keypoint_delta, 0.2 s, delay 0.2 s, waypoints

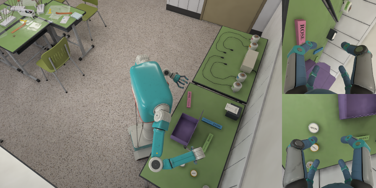R 343 1508 402, 5 98 20, 99 -8 11, 76, tips 0 -45 123, 45 0 123, 0 45 123, -45 0 123. L 375 1549 1106, 85 35 -40, 52 -34 78, 78, tips 0 46 123, 46 0 123, 0 -45 123, -46 0 123. Base. Camera 2501, -3 84 54, 100 4 0

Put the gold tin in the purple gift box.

R512559464498503479509504462t500500500i500500500m500500500r500500500 L568497449439620509409591535t500501500i500500500m500500500r500500500 B500500500
